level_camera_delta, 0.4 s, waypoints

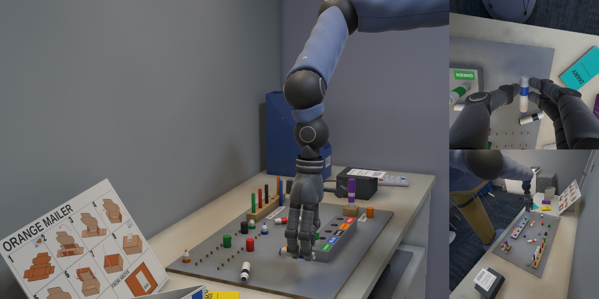R 165 521 1228, -7 99 -9, -43 -12 -90, 13, tips 0 -18 175, 15 17 178, -15 18 177. Base. Camera 603, -1 23 97, 100 3 0

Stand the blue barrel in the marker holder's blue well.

R517426548457529486487t500505498i500496499m500496499 B500500501
